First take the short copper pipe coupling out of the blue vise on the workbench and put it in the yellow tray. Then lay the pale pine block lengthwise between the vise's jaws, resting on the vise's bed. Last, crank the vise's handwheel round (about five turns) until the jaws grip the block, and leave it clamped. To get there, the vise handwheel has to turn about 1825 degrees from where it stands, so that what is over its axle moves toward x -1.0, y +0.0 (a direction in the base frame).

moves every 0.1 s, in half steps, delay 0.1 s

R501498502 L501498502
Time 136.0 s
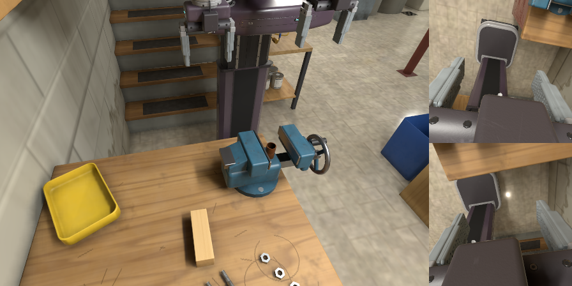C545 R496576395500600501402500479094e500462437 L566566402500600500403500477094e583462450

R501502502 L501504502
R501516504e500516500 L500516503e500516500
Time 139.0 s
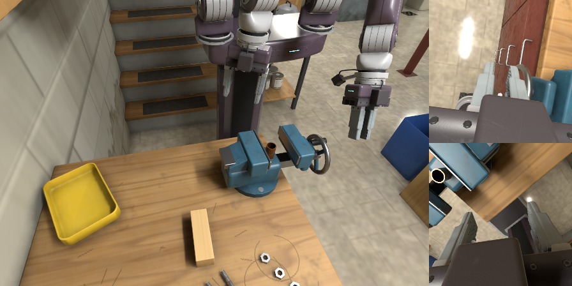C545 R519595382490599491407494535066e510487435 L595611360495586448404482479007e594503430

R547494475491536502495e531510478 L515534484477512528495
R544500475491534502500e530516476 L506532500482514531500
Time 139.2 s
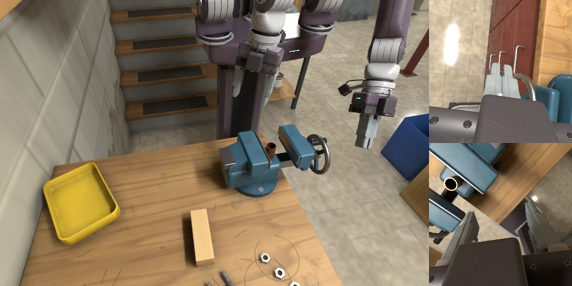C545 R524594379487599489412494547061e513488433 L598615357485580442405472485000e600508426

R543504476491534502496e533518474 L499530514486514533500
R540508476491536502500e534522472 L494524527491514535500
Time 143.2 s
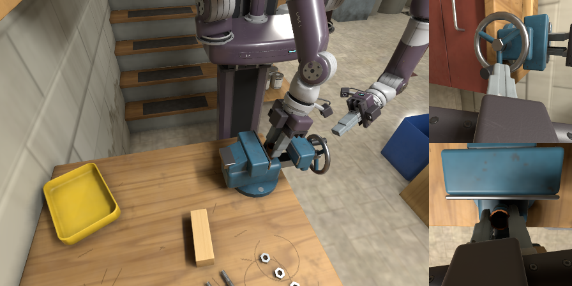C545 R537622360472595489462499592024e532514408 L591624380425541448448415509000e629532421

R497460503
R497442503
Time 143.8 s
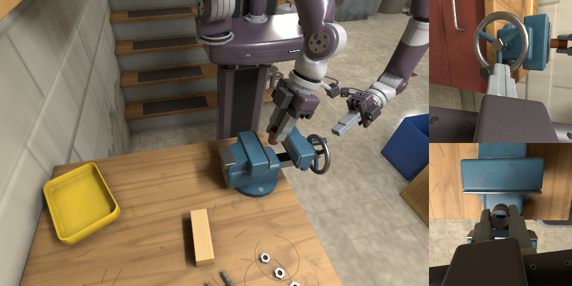C545 R537607360472595489462500592024e529506413 L591624380425541448448415509000e629532421

hold
hold
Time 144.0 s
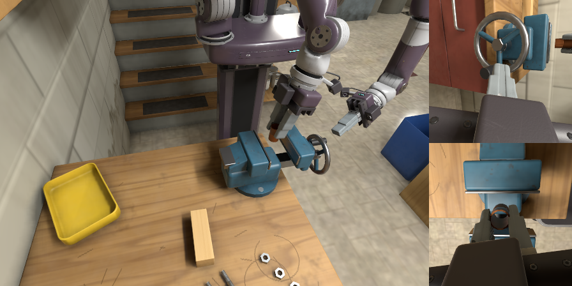C545 R537605360472595489462500592024e528504414 L591624380425541448448415509000e629532421

hold
R473498500
R445498495500502500500
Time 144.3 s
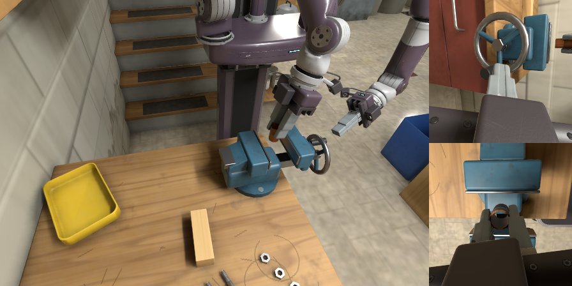C545 R537606360472595489462499592024e528504414 L591624380425541448448415509000e629532421

R418498492
R400498489501504502500
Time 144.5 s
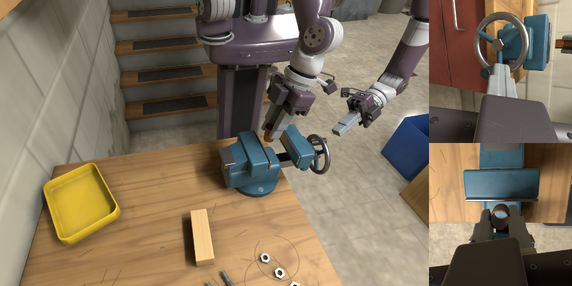C545 R532605359472595489462500593024e526503414 L591624380425541448448415509000e629532421

R392500489
R389502488498506501500
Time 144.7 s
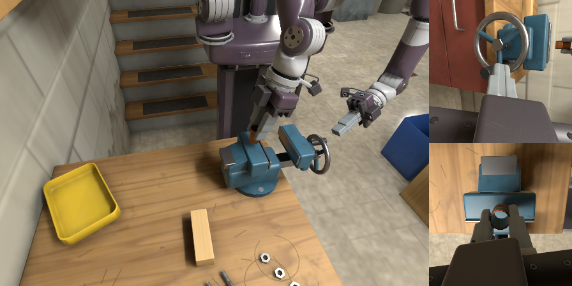C545 R525605359472595489463499593024e521502413 L591624380425541448448415509000e629532421

R389504488 L498498501
R390508490500504503500
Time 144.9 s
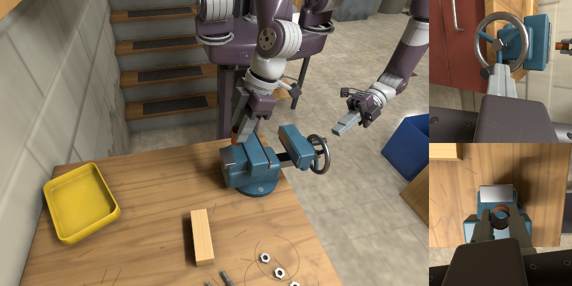C545 R510606357472596490465499594024e515502412 L591624380425541448448415509000e629532421

R390510490500504503500
R389514488498506501500
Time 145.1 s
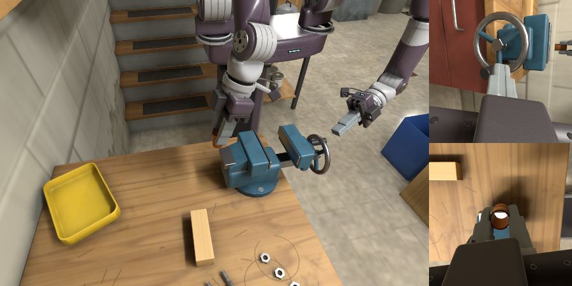C545 R499607356472596491466499594024e509502411 L591624380425541448448415509000e629532421

R390516487498506501500
R392520489
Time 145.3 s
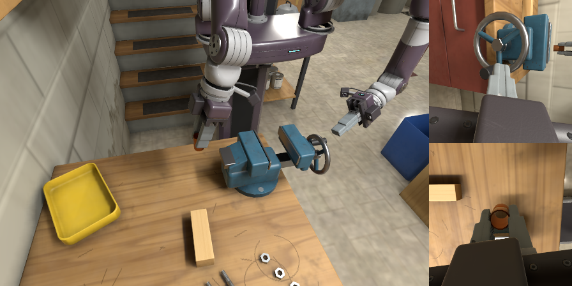C545 R488608355472596491468499595024e503503410 L591624380425541448448415509000e629532421

R393524487498504504500
R393526487497506503500
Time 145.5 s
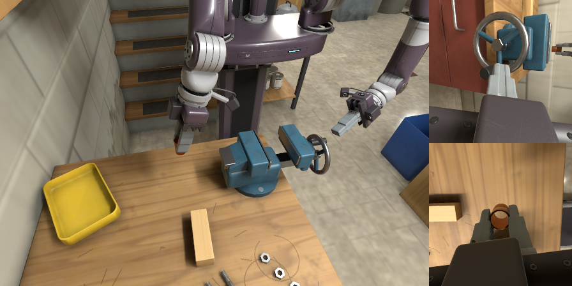C545 R476611354472596492470499595024e497505408 L591624380425541448448415509000e629532421

R394528489
R394530489498504501500
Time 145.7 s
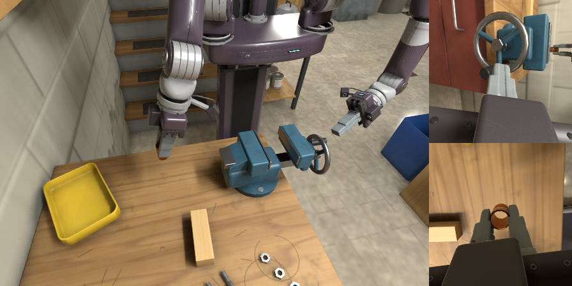C545 R465614353471595492472499596024e492508405 L591624380425541448448415509000e629532421

R394534489500504503500
R396536487500504503500
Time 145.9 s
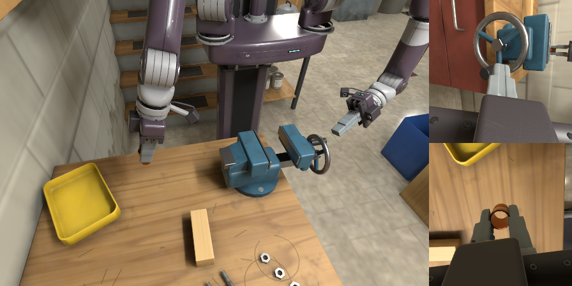C545 R454617352471595492473500596024e485512403 L591624380425541448448415509000e629532421

R396534487498504501500
R397534489498504501500
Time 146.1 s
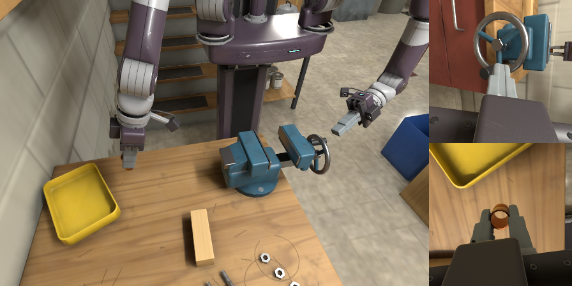C545 R443621350471595493474499597024e479517401 L591624380425541448448415509000e629532421

R400534489497504503500
R404534491497504503500
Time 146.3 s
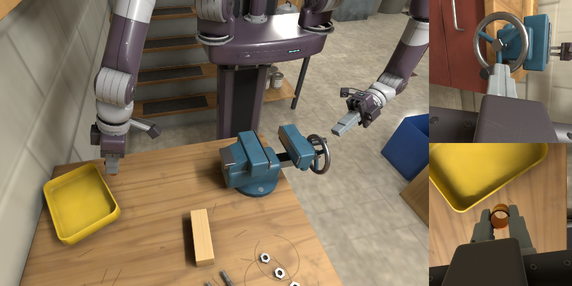C545 R432625349471596494476499597024e472522400 L591624380425541448448415508000e629532421

R421538492
R441542493498502501500
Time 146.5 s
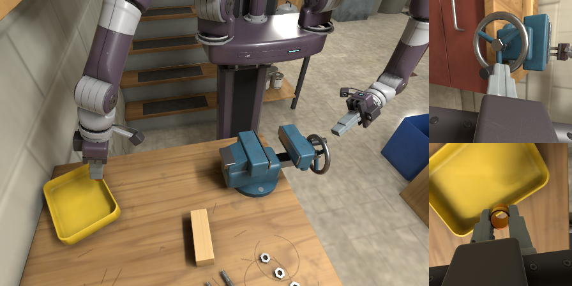C545 R422629349471595494477500597024e467529399 L591624380425541448448415508000e629532421

R461544495
R475542496
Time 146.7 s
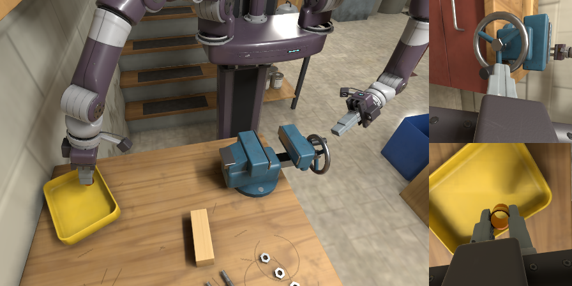C545 R415634348471595494478500598024e463535398 L591624380425541448448415508000e629532421

R486536499
R494526500
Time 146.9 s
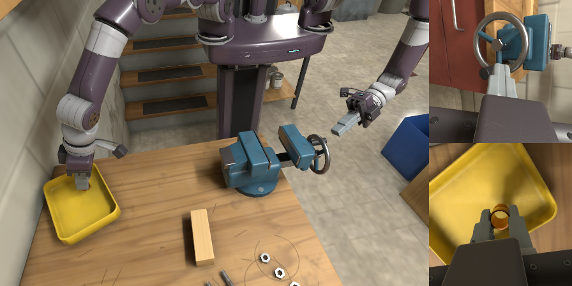C545 R412639347470595494478500598024e461541397 L591624380425541448448415508000e629532421

R501512502
hold
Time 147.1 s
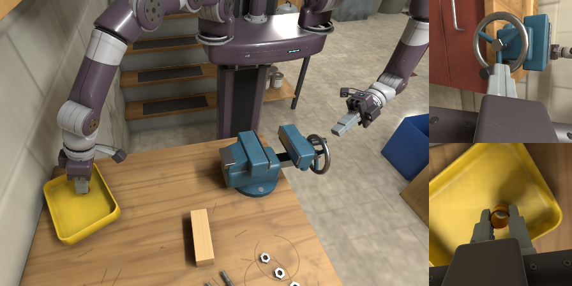C545 R411642347470595494478500598024e460544397 L591624380425541448448415508000e629532421

hold
R501498502
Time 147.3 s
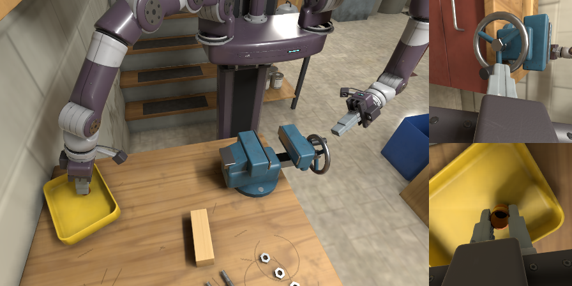C545 R412643347470595493478500598024e460544397 L591624380425541448448415509000e629532421

hold
R501500502
R501502502
hold
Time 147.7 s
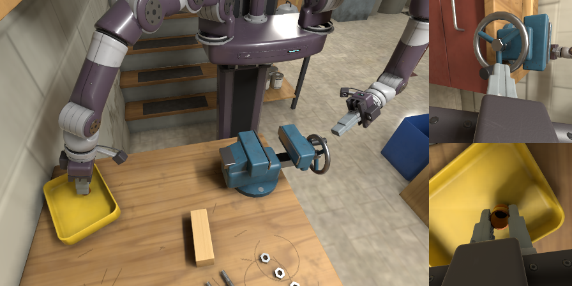C545 R412643347470595493478500598024e460544397 L591624380425541448448415509000e629532421

R501504502500500500514
hold
